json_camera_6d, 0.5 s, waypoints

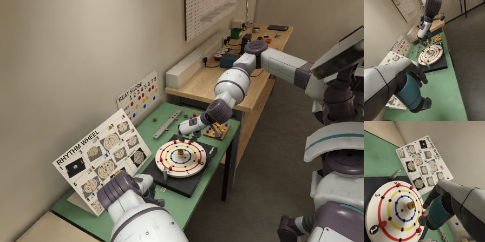R 27 91 1165, -6 54 84, -100 -6 -3, 11, tips 21 35 154, 23 80 155, 9 54 92. L -120 286 812, 2 80 60, -5 60 -80, 42, tips 22 -27 153, 34 -89 154, 9 -89 154. Base. Camera 923, -4 -80 -60
{"right": {"position": [0.027, 0.091, 1.165], "rotation": [-0.038, 0.836, -0.548, -0.997, -0.065, -0.031], "gripper": 0.011, "thumb": [0.021, 0.035, 0.154], "index": [0.023, 0.080, 0.155], "middle": [0.009, 0.054, 0.092]}, "left": {"position": [-0.120, 0.286, 0.812], "rotation": [0.998, 0.012, -0.056, -0.052, 0.600, -0.798], "gripper": 0.042, "thumb": [0.022, -0.027, 0.153], "index": [0.034, -0.089, 0.154], "middle": [0.009, -0.089, 0.154]}, "base": [0.000, 0.000, 0.000]}

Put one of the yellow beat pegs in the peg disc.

{"right": {"position": [0.141, 0.022, 1.295], "rotation": [0.075, 0.831, -0.551, -0.992, 0.008, -0.123], "gripper": 0.012, "thumb": [0.021, 0.035, 0.154], "index": [0.023, 0.080, 0.155], "middle": [0.009, 0.054, 0.093]}, "left": {"position": [-0.120, 0.286, 0.812], "rotation": [0.998, 0.012, -0.056, -0.052, 0.599, -0.799], "gripper": 0.042, "thumb": [0.022, -0.026, 0.153], "index": [0.034, -0.089, 0.154], "middle": [0.009, -0.090, 0.154]}, "base": [0.000, 0.000, 0.000]}
